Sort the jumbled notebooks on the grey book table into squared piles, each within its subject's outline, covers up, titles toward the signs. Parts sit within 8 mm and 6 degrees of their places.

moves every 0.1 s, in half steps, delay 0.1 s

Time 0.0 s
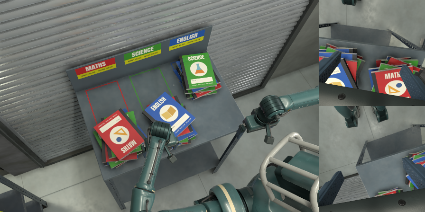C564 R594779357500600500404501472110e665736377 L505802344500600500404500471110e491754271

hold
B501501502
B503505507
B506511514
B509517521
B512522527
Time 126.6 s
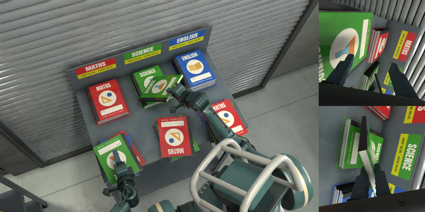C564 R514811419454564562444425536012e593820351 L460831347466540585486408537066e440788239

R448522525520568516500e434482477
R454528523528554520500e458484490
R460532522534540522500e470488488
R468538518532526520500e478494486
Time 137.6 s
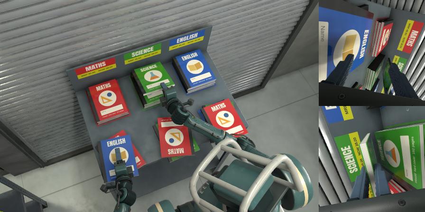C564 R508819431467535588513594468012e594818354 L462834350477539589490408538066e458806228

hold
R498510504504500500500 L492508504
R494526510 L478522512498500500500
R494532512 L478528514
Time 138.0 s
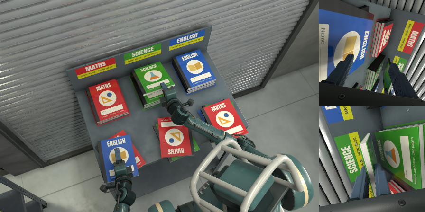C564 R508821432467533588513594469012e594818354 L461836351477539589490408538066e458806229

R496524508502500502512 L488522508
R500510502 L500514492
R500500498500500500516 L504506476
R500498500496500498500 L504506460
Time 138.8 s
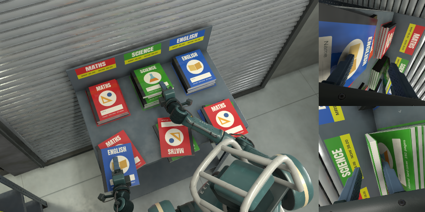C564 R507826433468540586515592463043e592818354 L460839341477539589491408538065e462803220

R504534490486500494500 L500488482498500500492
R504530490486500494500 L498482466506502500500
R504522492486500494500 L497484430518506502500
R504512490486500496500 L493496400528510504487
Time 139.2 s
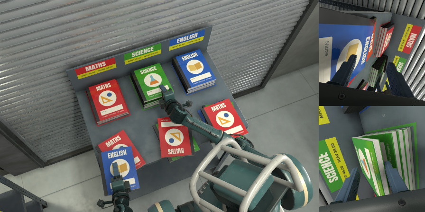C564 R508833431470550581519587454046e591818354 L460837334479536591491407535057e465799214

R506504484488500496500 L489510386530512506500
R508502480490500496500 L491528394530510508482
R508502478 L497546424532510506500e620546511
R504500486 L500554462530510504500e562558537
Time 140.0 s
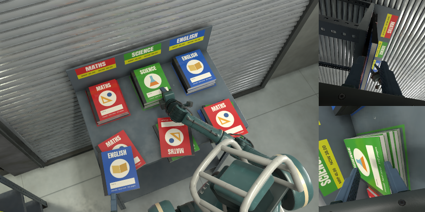C564 R509834429471557577522582447046e591817354 L458850312489501599499400501030e507812208

L496500536
L498500520
L500502508
L500496502
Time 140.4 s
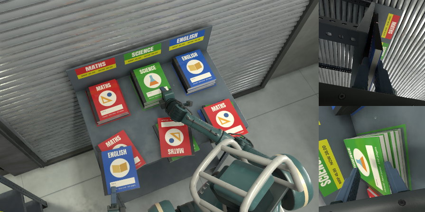C564 R509834429471557577522582447046e590817354 L457850318489501599499400501012e504816212

L500486500
L500468502
L498446510
L498430518
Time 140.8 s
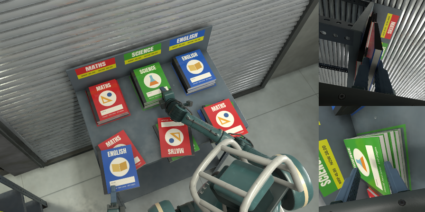C564 R509834429471557577522582447046e590817354 L457846319489502599500400502012e504814210

L498428524504502500500
L498442522
L500468512
hold
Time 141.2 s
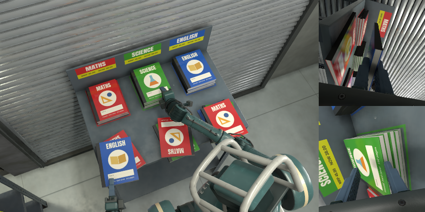C564 R509834429471557577522582447046e590817354 L456833324490501599500400501012e498810207

hold
hold
R516496484506500506490 L516496522502508500500
R536494466512498514500 L533492546502518502500
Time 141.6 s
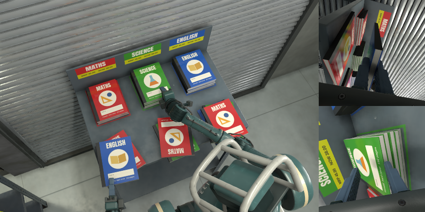C564 R509834429471557577521582447045e590817354 L457833324490501599500400501012e498810207

R553492447516494520500 L551488565502526502500
R563486435520494520500 L561486575500528502500
R573482425524494520500 L569486585500526500500
R579480417524492520500 L573486591502522498500
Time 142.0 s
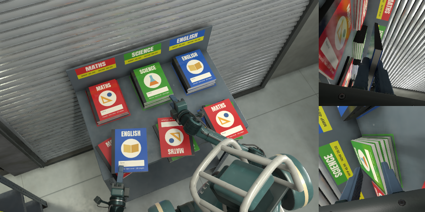C564 R521832417461542582511591459036e607826346 L468830339509501600501400501012e485812212

R579480411524490516500 L577486595504514498500
R577478409524490512500 L581484597504508498500
R569478413524490510500 L581484595502500496500
R559478415522490506500 L579484593502492496500
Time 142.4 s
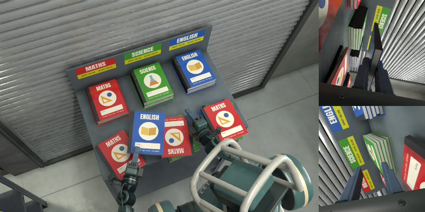C564 R538827398452523584503597476036e631831331 L485828359517500598500400500012e473818228

R543478422520490502500 L579484589504484498500
R525480432520488502500 L577484585504480498500
R495484450518488502500e522494474 L571484577502476498500
R468488466516490502500e490506492 L561484567500476500500
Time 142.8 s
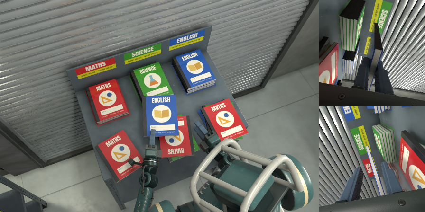C564 R545823382444509582502599490036e647829318 L501825378505499600499400499012e479829248

R448492487514492502500 L551486553498478500500
R440494505512492502500 L542488538500482500500
R444496527 L524492520500488500500
R456500541
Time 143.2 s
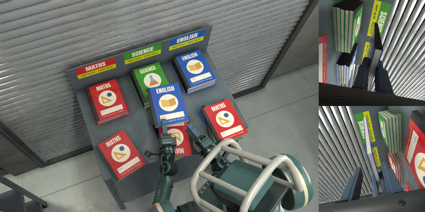C564 R534821380439500579501600500036e641831318 L511822388489500599500400500012e498836261

R463500546
R470500540500500500464
R480500528
R488500518
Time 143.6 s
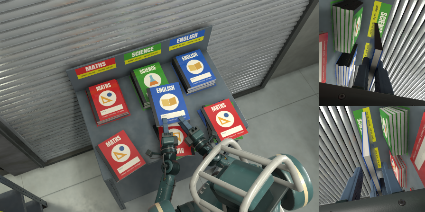C564 R527821389439500579500600500030e632833325 L511822388488501599500400501012e500836262

R494500508
R498500502
hold
hold
hold
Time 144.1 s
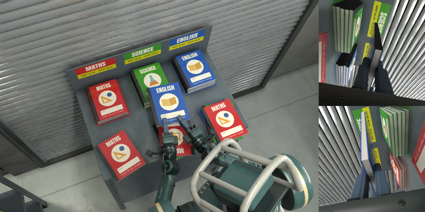C564 R526821391439500579501600500012e630833326 L511822388488501599499400501012e500836262

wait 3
R498498500
hold
hold
L500500498500500502528
L500500498500500500500
R500496504500500500500 L498498492
R500496506 L500498484
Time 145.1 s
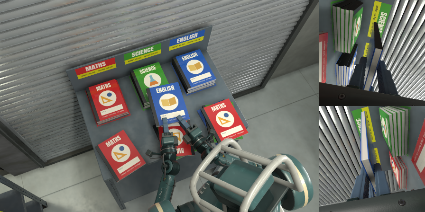C564 R525821391439501579501600499012e630833327 L511822388488501599500400501026e500836262

R500498512 L502500468
R500498522500502500500 L507502456498500500526
R510492540494510496500 L514506456488500502500
R523488556488518492500 L520514466476504506500
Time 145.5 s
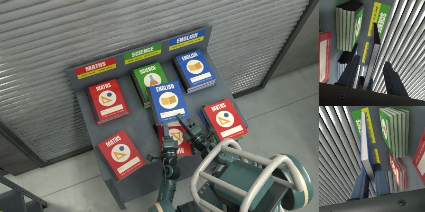C564 R525821394439502579501600499012e630832329 L512822382488501599499400501048e500836256

R535484572482520488500 L526522476468512506500
R543480582478518486500 L534528484464524504500
R551476591476510482500 L540532490464536504500
R557478593474500482500 L538534496468542502500
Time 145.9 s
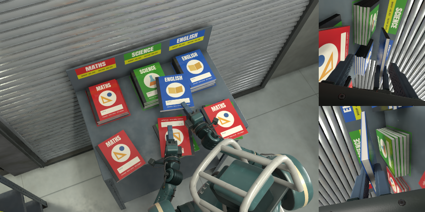C564 R532818408451519585510598484012e627829339 L518826376497522597504403522066e487834258

R559480595476492484500 L534532504478542498500
R561482593480486490500 L530530508486536494500
R561484589484480498500 L516518506494522494500
R561488583488478506500 L506506502498508496500
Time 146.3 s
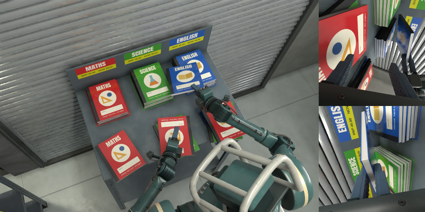C564 R545814429451540577523591467012e637815357 L525833376524539589512408537066e469827267

R559496575494482514500
R553506569500488520500 L500498500
R543516560506494522500
R533520548510498520500
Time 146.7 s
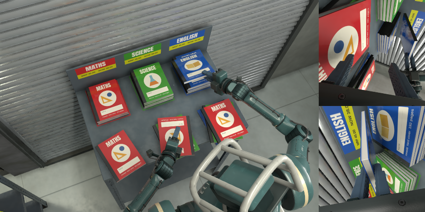C564 R557813446437540567521591465012e650802362 L526834376528539588512408537066e467825268

R520514528508500512500
hold
R500498500500500502500
hold
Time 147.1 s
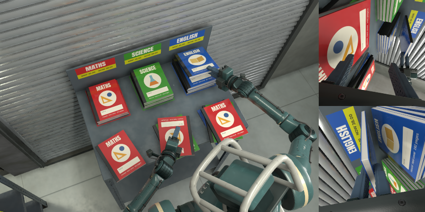C564 R562816453434531568513594469012e652800362 L526834376528539588512408537066e467825268

R500498500
R498500500 L502504502
R496516506502498502500 L504516514
R496530510 L508528524
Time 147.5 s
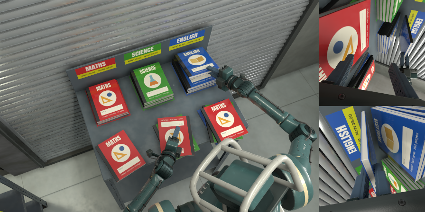C564 R562817453433531568512594468012e651800362 L526834377528539588512408537066e467825268

R498528510 L506526520
R498518504498500500512 L502518504
L498510484
R500502500498498500510 L496506466
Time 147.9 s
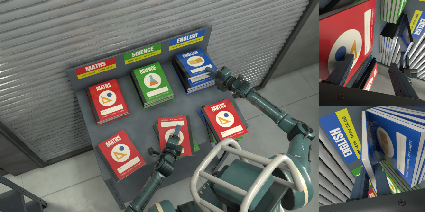C564 R561822455433531567512594468018e650800363 L527839380528539588512408537065e470827270

R500500500494500498500 L493506444
R500498500490500496510 L491506430
R500510494486500494500 L493506436
R504522492486500494509 L497504452
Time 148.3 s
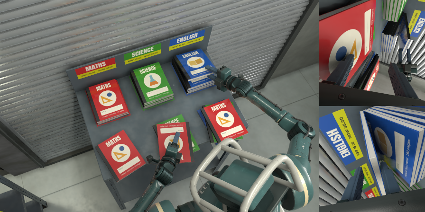C564 R561822454433535565514592464037e650799364 L526839370528538588511408536065e468826260

R506532490486500496500 L496494472
R506532490486500496500 L496486478500500500492
R504526490486500494500 L489484450510500496500
R502516490486500494500 L479488416522500494480
